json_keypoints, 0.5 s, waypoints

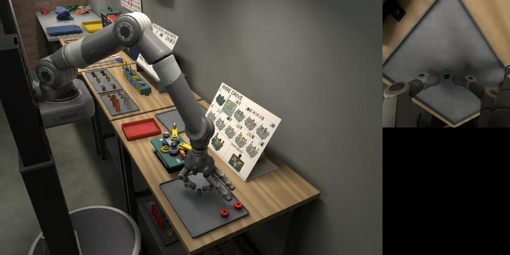R 446 -451 31, 1 -1 -100, 71 -70 1, 23, tips 0 -24 158, 30 125 157, 0 22 160, -30 125 157. Base. Camera -6 -1231 863, 40 75 -52, 89 -47 1
{"arm": {"points": [445.4, -449.9, 151.3, 430.9, -435.9, 31.0, 461.5, -466.2, 31.5], "thumb": [0.0, -24.1, 158.0], "index": [30.3, 124.7, 156.7], "middle": [0.0, 22.2, 160.3], "ring": [-30.3, 125.0, 156.8]}, "base": [0.0, 0.0, 0.000]}

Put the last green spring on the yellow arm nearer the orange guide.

{"arm": {"points": [444.7, -450.0, 145.3, 433.1, -437.7, 25.0, 459.3, -464.3, 25.6], "thumb": [0.0, -20.1, 158.0], "index": [30.3, 124.1, 157.4], "middle": [0.0, 17.2, 160.3], "ring": [-30.3, 124.9, 156.9]}, "base": [0.1, -0.1, -0.001]}
